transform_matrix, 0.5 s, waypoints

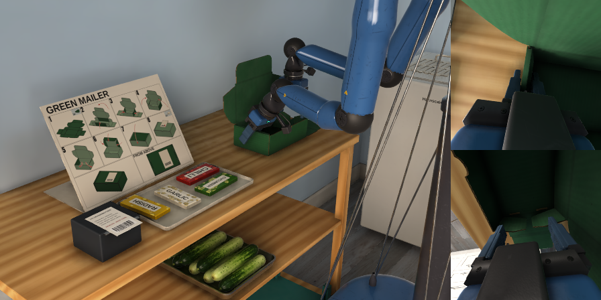R 501 -103 81, -1 0 -100, 100 -1 -1, 88. L 531 118 38, 55 8 -83, -1 -99 -10, 23. Base. Camera -523 1486 731, 59 -70 -39, -77 -64 0
right matrix: 0.007 1.000 -0.008 0.501 1.000 -0.007 0.004 -0.103 0.004 -0.008 -1.000 0.081; gripper: 0.088
left matrix: 0.835 -0.009 0.550 0.531 -0.063 -0.995 0.079 0.118 0.547 -0.100 -0.831 0.038; gripper: 0.023
base: 0.000 0.000 0.000

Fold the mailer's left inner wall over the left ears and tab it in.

right matrix: 0.005 1.000 -0.015 0.500 1.000 -0.005 0.001 -0.104 0.001 -0.015 -1.000 0.070
left matrix: 0.838 -0.002 0.546 0.533 -0.071 -0.992 0.105 0.120 0.542 -0.127 -0.831 0.008; gripper: 0.010
